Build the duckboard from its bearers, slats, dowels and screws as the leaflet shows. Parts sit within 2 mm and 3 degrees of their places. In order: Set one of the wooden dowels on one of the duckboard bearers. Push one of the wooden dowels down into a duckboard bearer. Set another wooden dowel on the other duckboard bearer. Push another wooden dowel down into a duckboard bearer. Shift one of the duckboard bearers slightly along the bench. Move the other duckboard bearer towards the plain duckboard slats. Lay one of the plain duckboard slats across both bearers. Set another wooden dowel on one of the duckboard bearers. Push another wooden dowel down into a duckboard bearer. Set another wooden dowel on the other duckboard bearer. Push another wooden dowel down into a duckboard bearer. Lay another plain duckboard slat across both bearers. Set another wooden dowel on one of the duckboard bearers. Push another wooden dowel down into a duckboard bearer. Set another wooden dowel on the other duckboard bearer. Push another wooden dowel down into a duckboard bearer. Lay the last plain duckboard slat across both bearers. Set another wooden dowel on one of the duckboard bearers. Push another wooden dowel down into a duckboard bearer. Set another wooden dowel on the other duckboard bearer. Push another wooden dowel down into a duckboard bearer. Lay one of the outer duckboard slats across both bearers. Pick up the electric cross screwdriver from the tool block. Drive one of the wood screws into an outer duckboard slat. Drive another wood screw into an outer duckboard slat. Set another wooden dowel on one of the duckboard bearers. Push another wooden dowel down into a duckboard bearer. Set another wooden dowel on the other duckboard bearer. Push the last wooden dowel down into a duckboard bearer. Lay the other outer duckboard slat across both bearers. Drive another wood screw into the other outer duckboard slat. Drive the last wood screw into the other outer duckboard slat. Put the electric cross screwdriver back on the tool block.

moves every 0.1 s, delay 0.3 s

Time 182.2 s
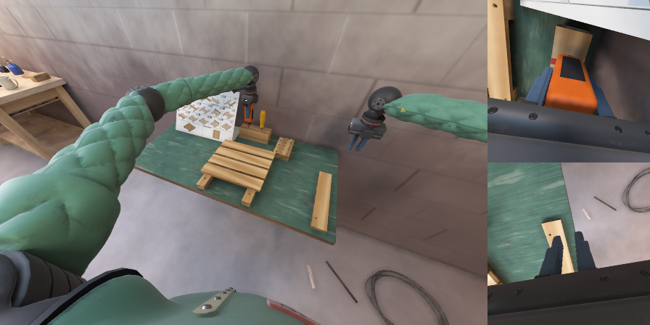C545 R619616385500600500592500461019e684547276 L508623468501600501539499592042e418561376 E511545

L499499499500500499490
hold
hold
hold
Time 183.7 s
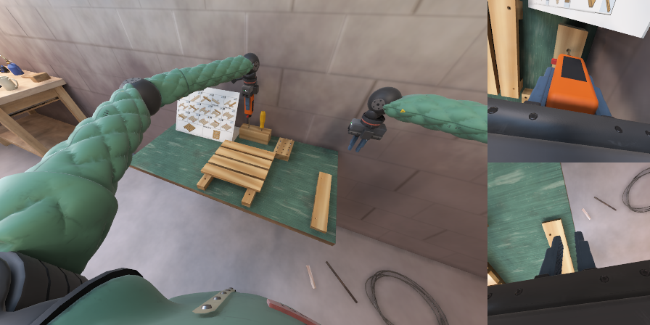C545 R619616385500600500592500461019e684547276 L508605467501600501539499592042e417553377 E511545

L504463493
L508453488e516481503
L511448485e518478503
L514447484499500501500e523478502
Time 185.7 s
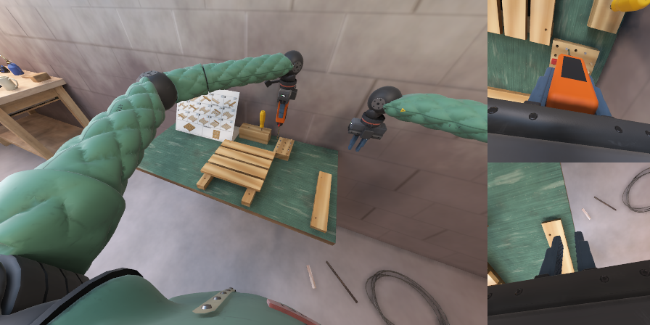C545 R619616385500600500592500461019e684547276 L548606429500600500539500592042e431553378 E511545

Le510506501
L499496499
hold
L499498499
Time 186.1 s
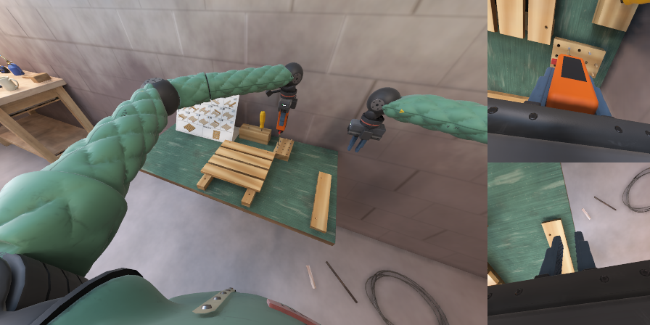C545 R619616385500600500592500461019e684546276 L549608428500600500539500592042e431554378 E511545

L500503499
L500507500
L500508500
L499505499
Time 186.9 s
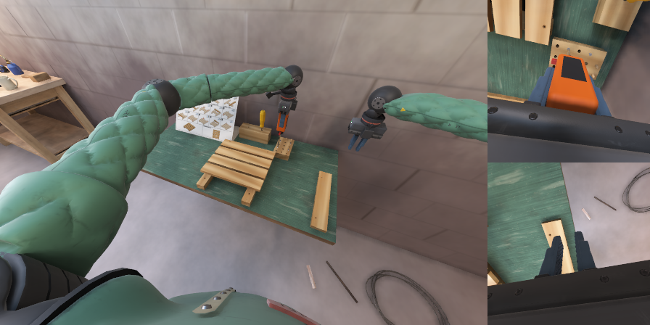C545 R619616385500600500592500461019e684547276 L549613428500600500539500592042e432556378 E511545

hold
L499501499
L499495499
L499488499
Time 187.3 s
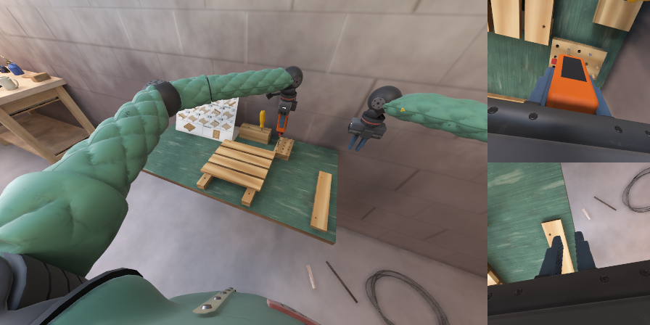C545 R619616385500600500592500461019e684547277 L549613429500600500539500592042e432557379 E511545

L498477498e508490501
L498470498
L498468498
L497471497
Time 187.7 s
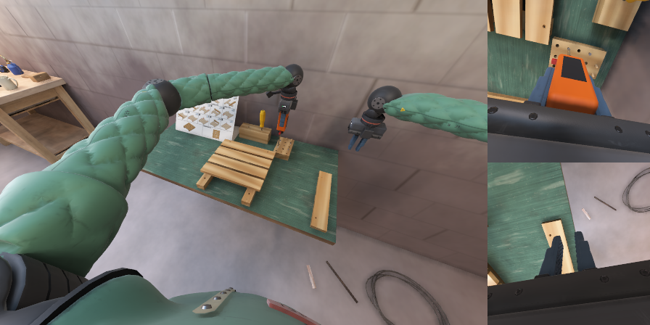C545 R619616385500600500592500461019e684547276 L549608428500600500539500592042e432555378 E511545

L489472492
L478476484
L465487475e467497496
L460498471
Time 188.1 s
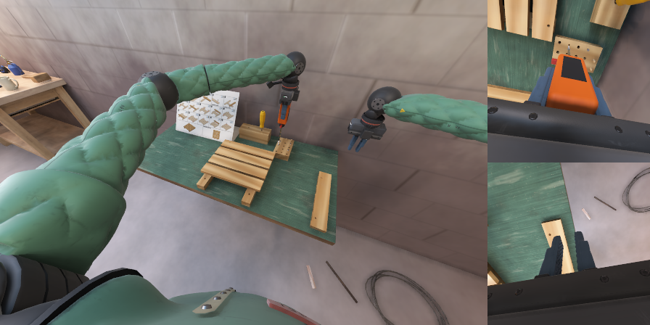C545 R619617385500600500592500461019e683547276 L546597426500600500539500592042e429550378 E511545

L472508479500500500500
L487512489
L498510496
hold
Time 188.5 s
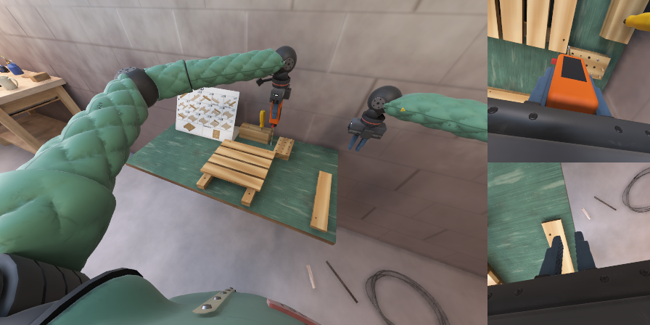C545 R619615385501600500592499461019e684547277 L535596418500600501539499592042e414548376 E511545

hold
hold
hold
hold
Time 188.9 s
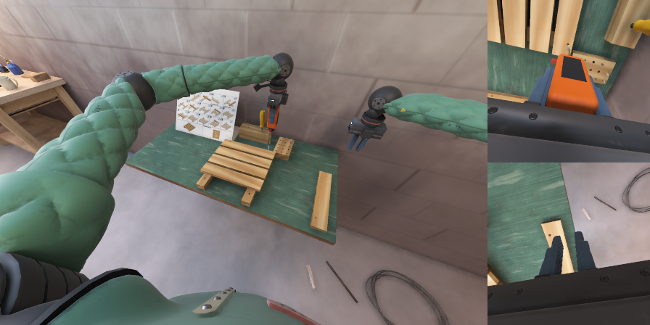C545 R619616385500600500592500461019e684547276 L534600417500600500539500592042e413550376 E511545

hold
L498498499
L498498499
hold
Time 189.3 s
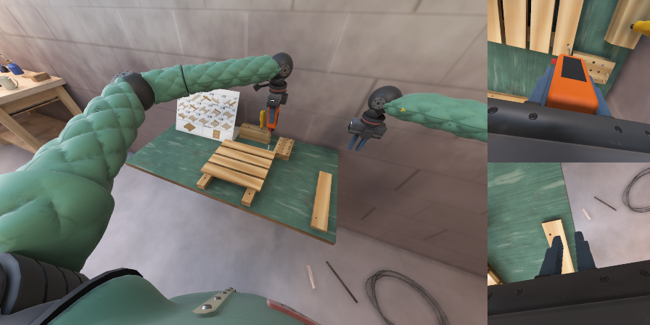C545 R619616385500600500592500461019e684547276 L534599417500600500539500592042e414550376 E511545

hold
L499501499
L500505498
L500509498
L499510499
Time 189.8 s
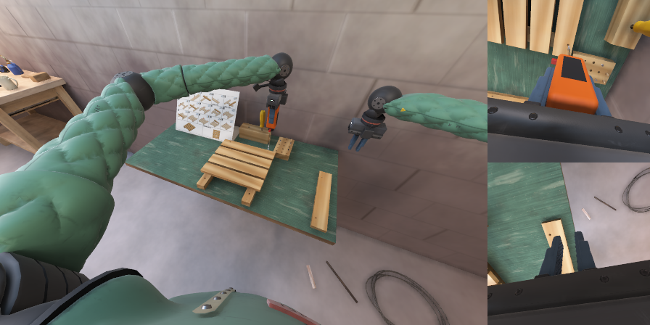C545 R619616385500600500592500461019e684547276 L534600417500600501539500592042e413550376 E511545

L498510499
L498509499
L499508499
L499507499
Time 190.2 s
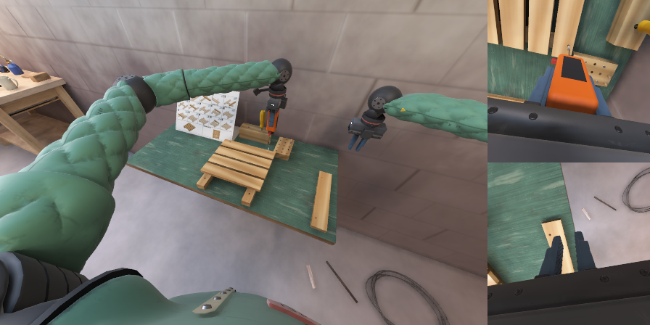C545 R619616385500600500592500461019e684547276 L534606417500600500539500592042e413553376 E511545

L499503499
hold
hold
hold
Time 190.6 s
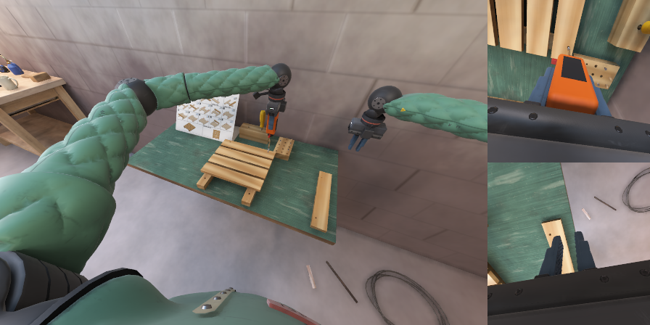C545 R619616385500600500592500461019e684547277 L534608417500600501539499592042e413555376 E511545

L499505499
L499508499
L499511499
L499512499
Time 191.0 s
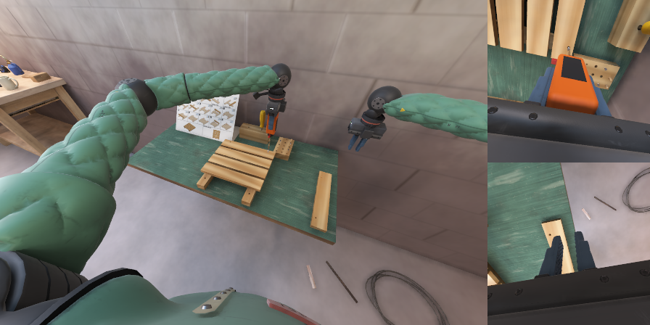C545 R619616385500600500592500461019e684547277 L534608417500600500539500592042e414555376 E511545

L499513499
L499514500
L499514500
L499514499
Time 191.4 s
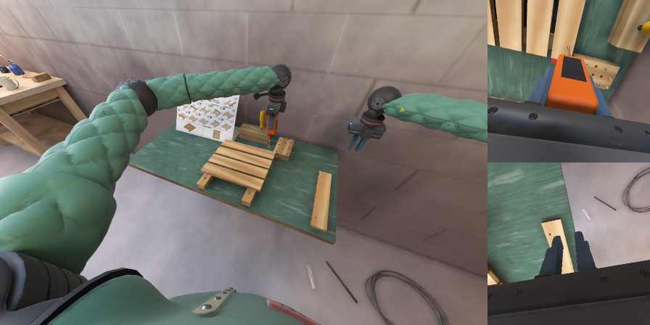C545 R619616386500600500592500461019e684547278 L534608418499600501539500592042e414556377 E511545

L499514499
hold
L499514499
hold
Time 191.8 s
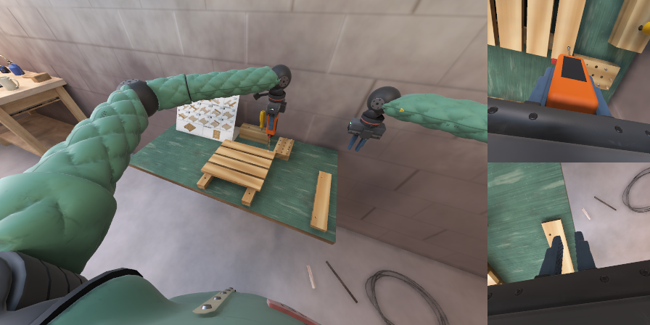C545 R619616386500600500592500461019e684547278 L534608418499600500539500592042e415556377 E511545

hold
hold
L499514499
hold
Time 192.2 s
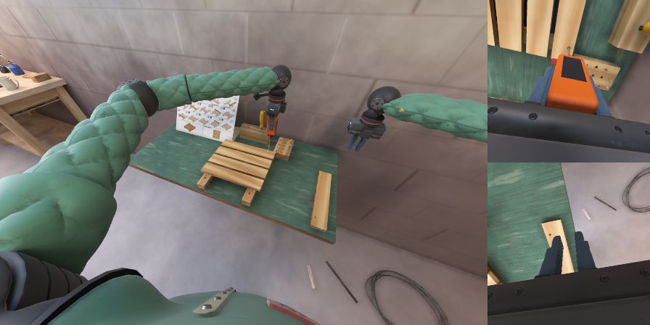C545 R619616386500600500592500461019e684547278 L534609418499600500539500592042e415556377 E511545

hold
hold
L499513499
L499514499
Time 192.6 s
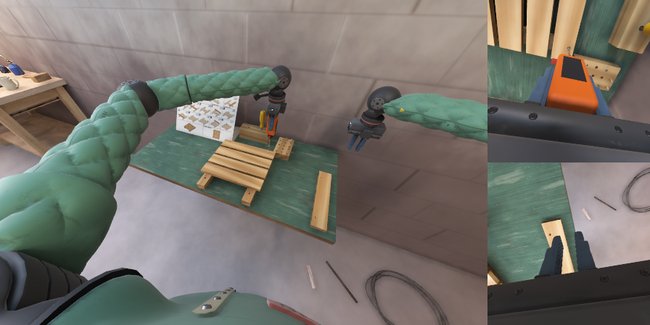C545 R619616386500600500592500461019e684547278 L534609418499600500538500592042e415556377 E511545

hold
hold
L499514499
hold
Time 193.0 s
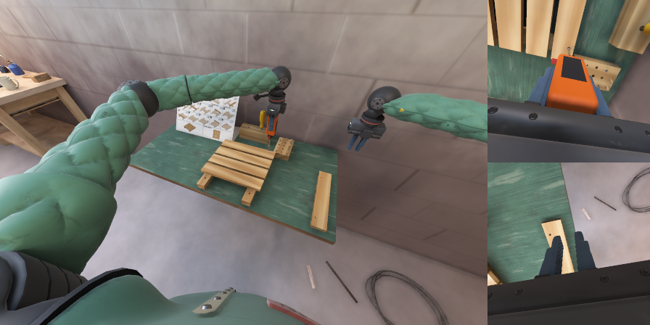C545 R619616386500600500592500461019e684547278 L534610418499600500538500592042e415556377 E511545

L499514499500501499500
hold
hold
L499514499
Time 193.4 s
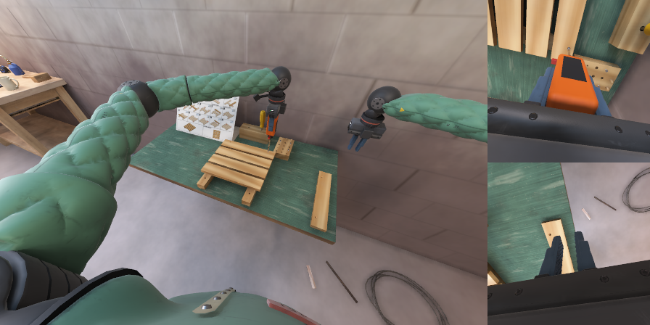C545 R619616386500600500592500461019e684547278 L534610418499600500538500592042e415557377 E511545

hold
L499514499
hold
L499514499
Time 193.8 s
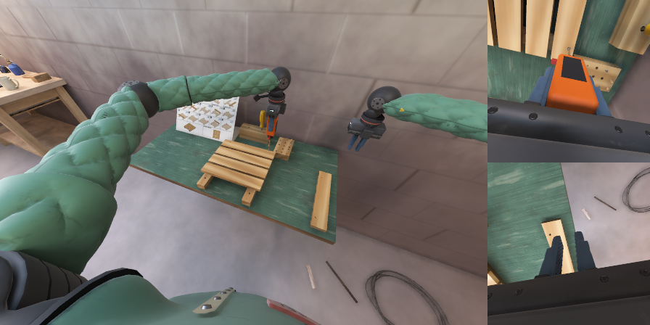C545 R619616386500600500592500461019e684547278 L534610418499600500538500593042e415557377 E511545

hold
L499514499
hold
L499514499
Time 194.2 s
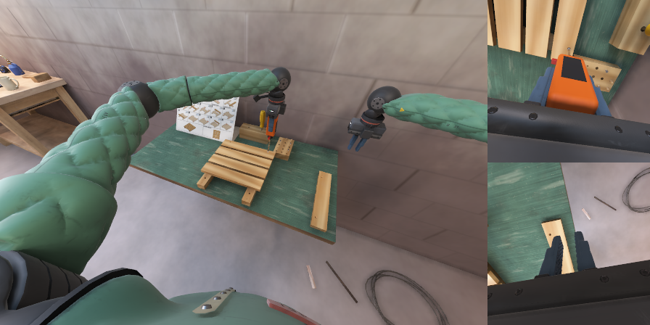C545 R619616386500600500592500461019e684547278 L534611418499600500538501593042e415557377 E511545

L499514499
L499514498
L499514498
L499514499
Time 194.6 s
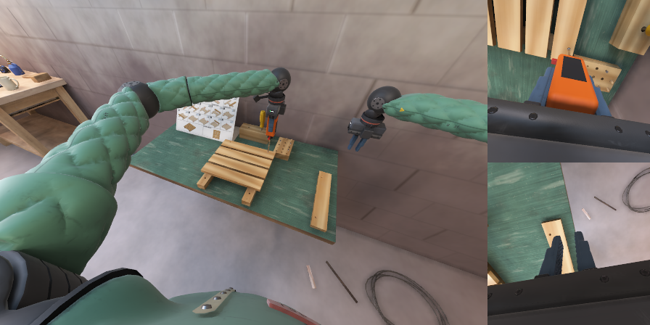C545 R619616386500600500592500461019e684547278 L534611418499600500538501593042e415557377 E511545

L499514499
L499514499
hold
L499515499
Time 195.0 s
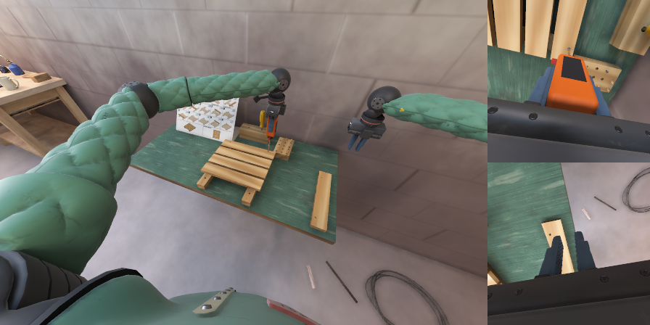C545 R619616386500600500592500461019e684547278 L534611418499600500538500593042e415557377 E511545

hold
hold
hold
hold
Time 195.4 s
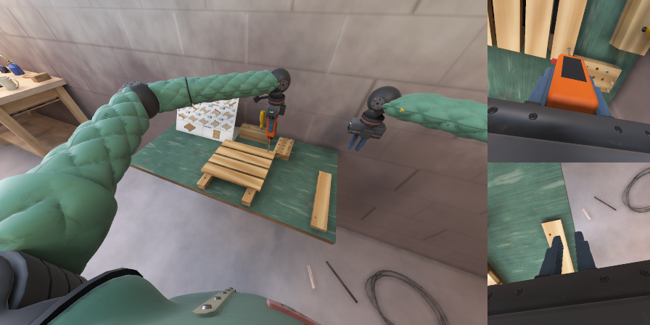C545 R619616386500600500592500461019e684547278 L534612418499600500538501593042e415558377 E511545

hold
hold
hold
hold
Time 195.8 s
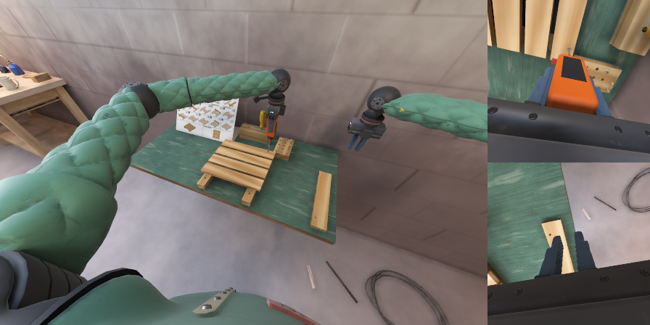C545 R619616386500600500592500461019e684547278 L534612418499600500537501593042e415558377 E511545

hold
L499513498
L499514498
hold
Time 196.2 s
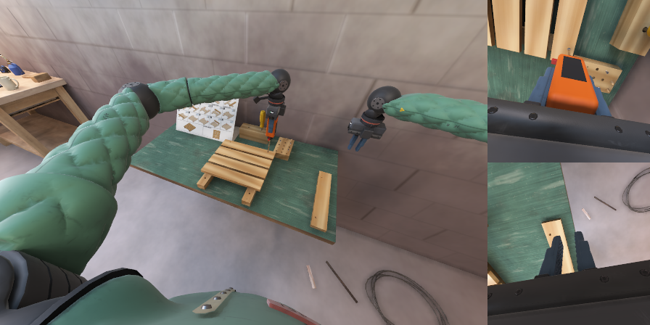C545 R619616386500600500592500461019e684547278 L534612418499600500538501593042e415558377 E511545

L499514499
L499514499
L499515499
hold
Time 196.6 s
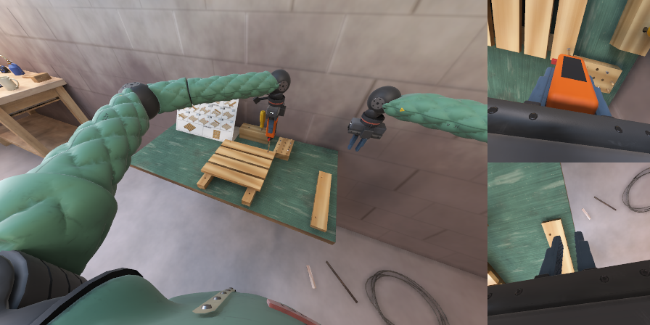C545 R619616386500600500592500461019e684547278 L534612418499600500537500593042e415558377 E511545

hold
hold
hold
L499515499
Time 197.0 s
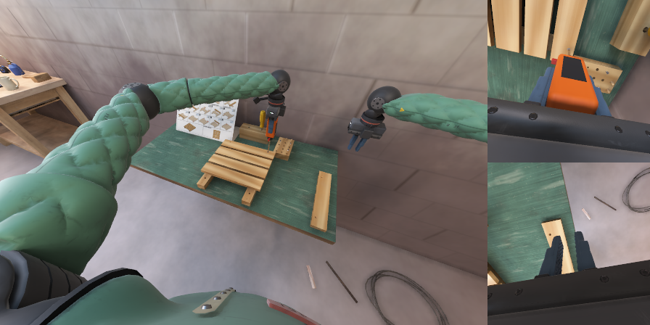C545 R619616386500600500592500461019e684547278 L534613418499600500537500593042e415558377 E511545

hold
hold
hold
hold
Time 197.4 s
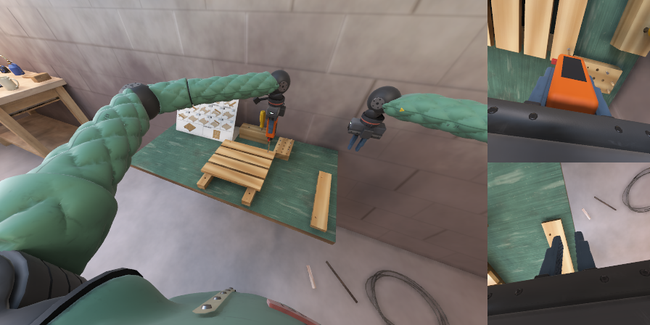C545 R619616386500600500592500461019e684547278 L534613418499600500537501593042e415558377 E511545

L499514498
L499515498
hold
hold
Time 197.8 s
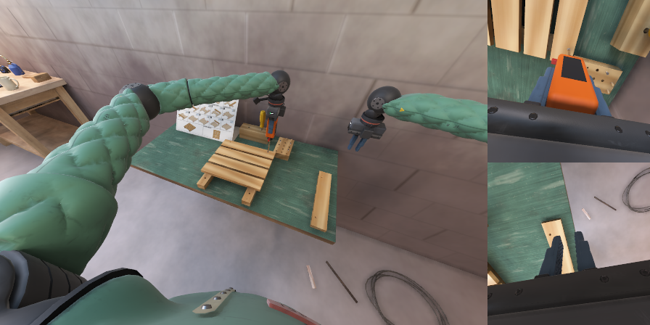C545 R619616386500600500592500461019e684547278 L534613418499600500537501593042e415559377 E511545

L499511499
L499506499
L499497499
L499486499
L504476504e510491502
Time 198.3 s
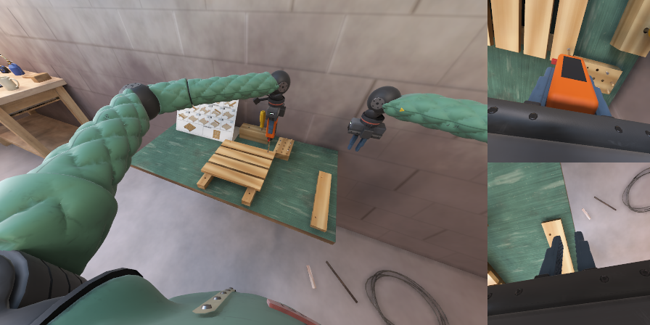C545 R619616386500600500592500461019e684547278 L534613418499600500537501593042e415559377 E511545

L511471512e521488504
L520479523e536491506
L528491533e546497506
L532497538e552500505
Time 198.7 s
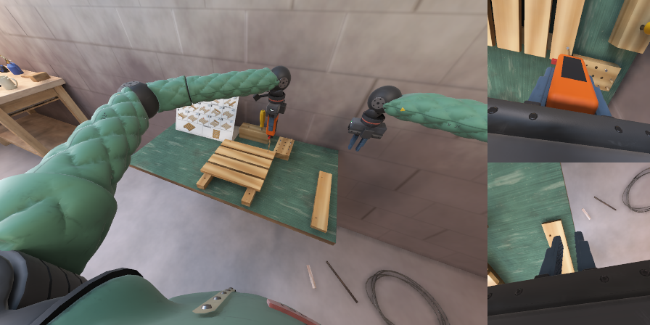C545 R619616385500600500592500461019e684547276 L536607419500600500539500592042e417556376 E511545

L531499538e553502503
L526501533e549503501
L519504525e543504500
L510507514
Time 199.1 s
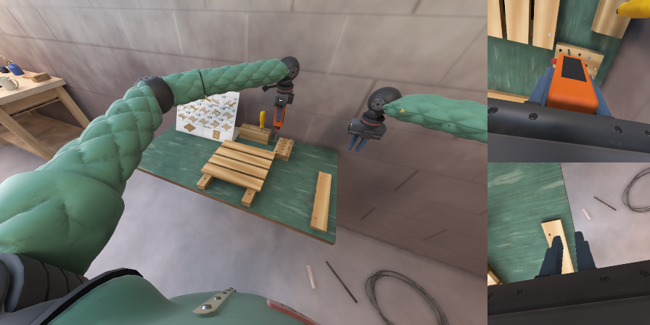C545 R619616385500600500592500461019e684547277 L547604433500600499539501592042e434553379 E511545

L504508505
L499506500
L499501499
hold
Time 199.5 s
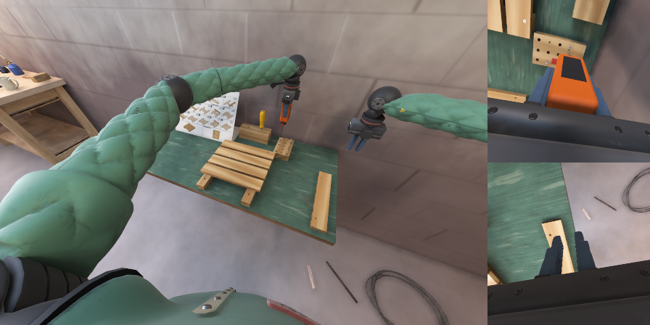C545 R619616385500600500592500461019e683547276 L554608442500600500539500592042e443554379 E511545

hold
hold
hold
L498502499
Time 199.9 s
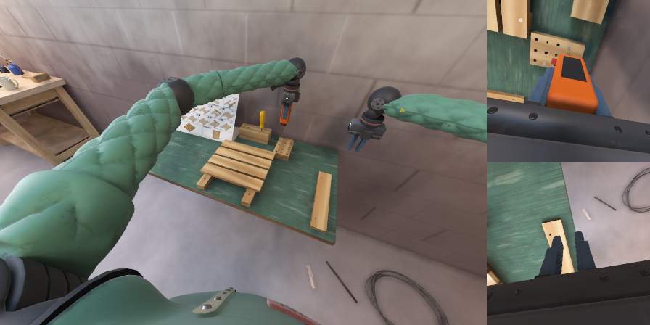C545 R619616385500600500592500461019e684547276 L555609442500600500539500592042e444555379 E511545

L498507499
L499509499
L499507499
L499505499
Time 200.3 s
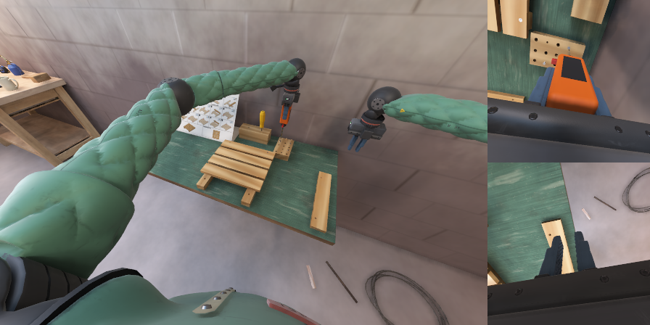C545 R619616385500600500592500461019e684547276 L555611442500600500539500592042e443556379 E511545

L499504499
hold
L498504499
hold
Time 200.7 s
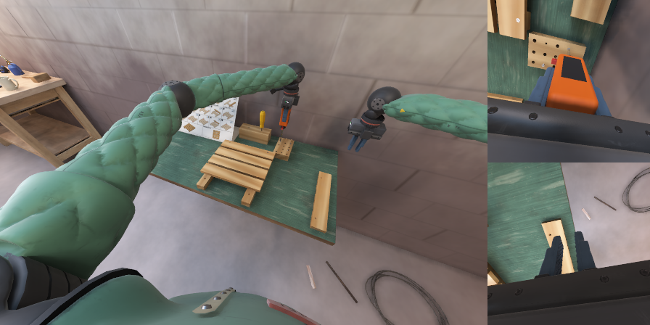C545 R619616385500600500592500461019e684547277 L555613442500600500539500592042e444558379 E511545

L498501499
L499495499
L499487499
L499477499
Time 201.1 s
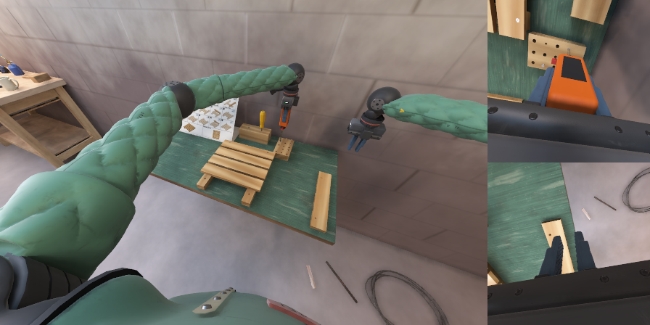C545 R619617385500600500592500461019e684547277 L555614442500600500539500592042e444558379 E511545

L498470498e510487500
L498468498
L497469498
L490470498
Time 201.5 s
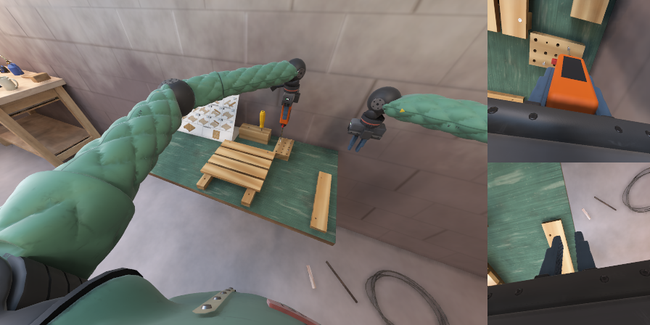C545 R619617384500600500592500461019e684547276 L555607442500600500539500592042e443554378 E511545

L480469499
L463473498e475492499
L450479497e464495498
L442486497e459499497
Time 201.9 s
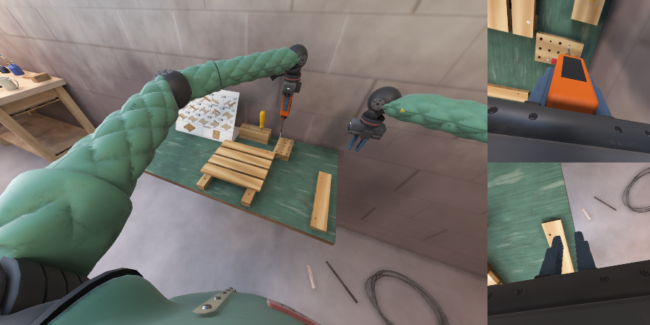C545 R619617385500600500592500461019e683547276 L549593442500600500539500592042e439548379 E511545

L443493496e459504495
L443499497e458505493
L443505497e459508492
L442508497e458512490
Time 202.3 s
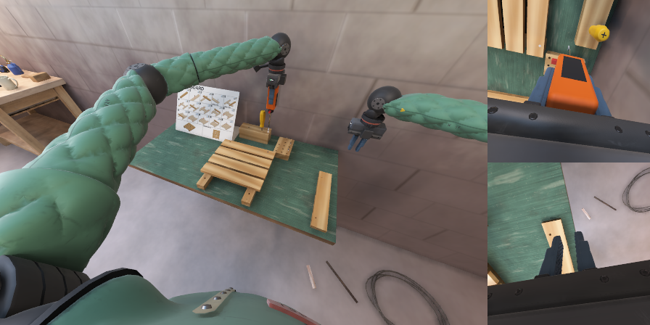C545 R619616385500600500592500461019e684547276 L529589441500600501539499592042e419546377 E511545

L441507496e458510488
L441508496e460510487
L443508496e462509485
L449506497e468506487
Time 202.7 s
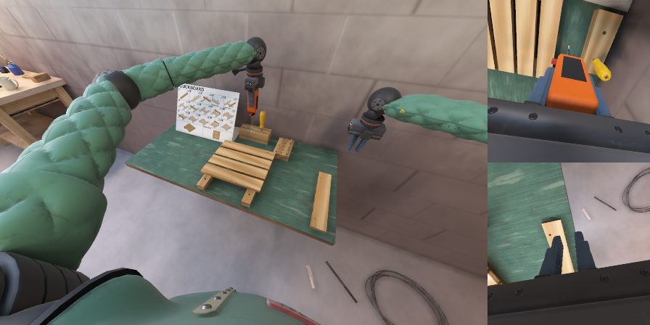C545 R619617385500600500592500461019e684547276 L502594439500600500539500592042e398549372 E511545

L455508498e474509488
L472510498e486509493
L487510499e498506499
L497507499
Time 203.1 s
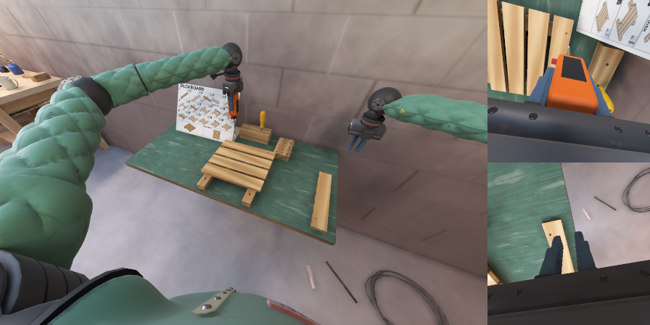C545 R620616385500600500592500461019e685547276 L484597439500600500539500592042e381551364 E511545

hold
hold
hold
hold
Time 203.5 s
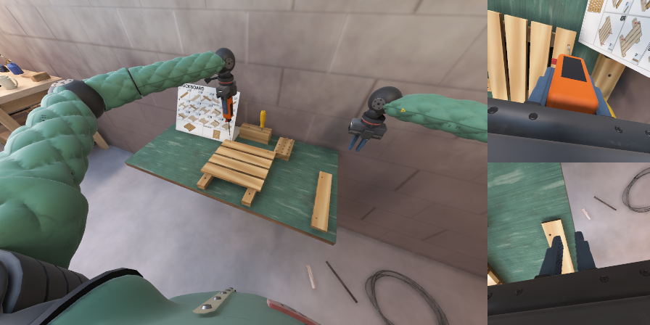C545 R620616385500600500592500461019e685547276 L481600439500600500539500592042e379552363 E511545

hold
hold
L500498499
hold
hold
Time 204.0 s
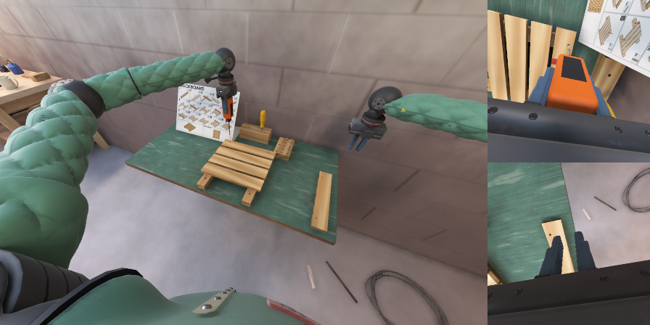C545 R620616385500600500592500461019e685547276 L481600439500600500539500592042e379552363 E511545

hold
L499501498
L499505498
L498508499
L498510499
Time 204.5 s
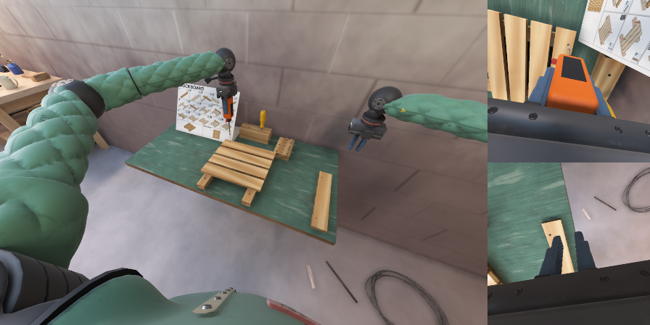C545 R620616385500600500592500461019e685547276 L481601439500600500539500592042e379552363 E511545

L499511499500500499500
L499510498
L499508499
L499507499
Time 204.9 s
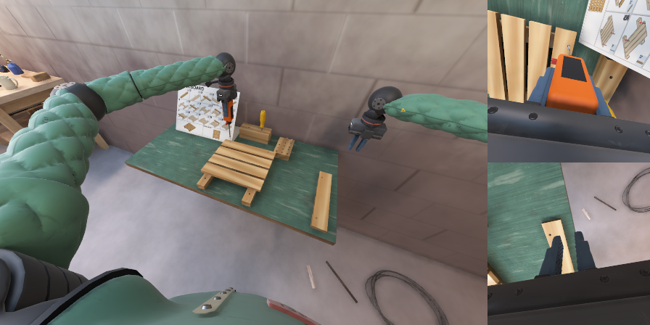C545 R620616385500600500592500461019e685547276 L481605439500600500539500592042e378554363 E511545

hold
hold
L499503499
hold
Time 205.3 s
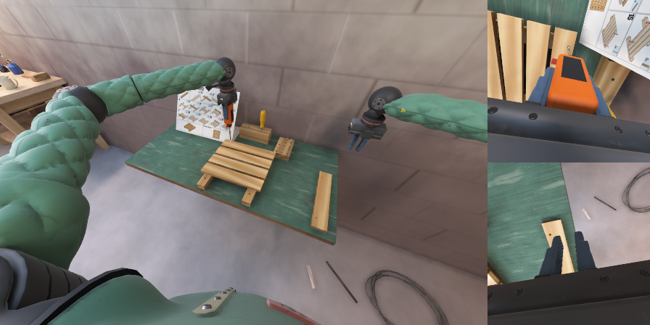C545 R620616385500600500592500461019e685547276 L481608439500600501539499592042e378556363 E511545

hold
L499505499
L499508499
L499511499
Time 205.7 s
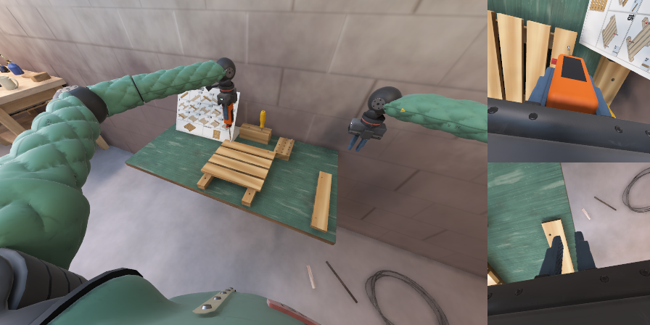C545 R620616385500600500592500461019e685547277 L481608439500600500539500592042e378556364 E511545

L499513499
L499514499
L499515499
L499516499
